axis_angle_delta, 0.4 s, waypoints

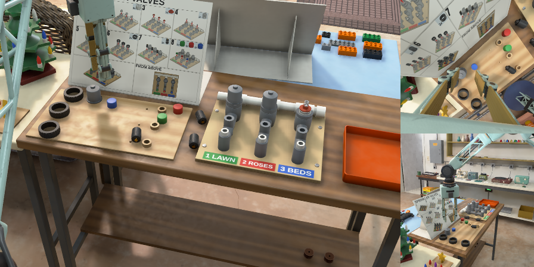R 939 -188 924, -1 -1 -100, -96 -27 1, 53. Base. Camera -273 -190 1662, 75 -18 -63, -21 -98 3

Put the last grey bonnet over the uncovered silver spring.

position: 1.3 2.9 -2.0; rotation: 0.64 -0.61 -0.47 1.3
base: 0.0 0.0 0.0
